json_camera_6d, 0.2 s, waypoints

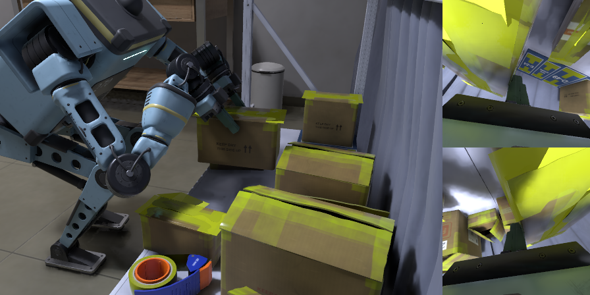R 35 -54 1013, 65 70 29, 24 -55 80, 0. L 73 -113 1143, 58 81 4, 23 -21 95, 0. Base. Camera 899, 0 -92 -40
{"right": {"position": [0.035, -0.054, 1.013], "rotation": [-0.725, 0.447, 0.525, 0.239, -0.551, 0.800], "gripper": 0.000}, "left": {"position": [0.073, -0.113, 1.143], "rotation": [-0.778, 0.545, 0.311, 0.229, -0.215, 0.949], "gripper": 0.000}, "base": [0.000, 0.000, 0.000]}

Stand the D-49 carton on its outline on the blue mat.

{"right": {"position": [0.036, -0.057, 1.017], "rotation": [-0.725, 0.447, 0.525, 0.231, -0.560, 0.796], "gripper": 0.000}, "left": {"position": [0.071, -0.112, 1.140], "rotation": [-0.779, 0.545, 0.309, 0.235, -0.202, 0.951], "gripper": 0.000}, "base": [0.003, 0.005, 0.011]}
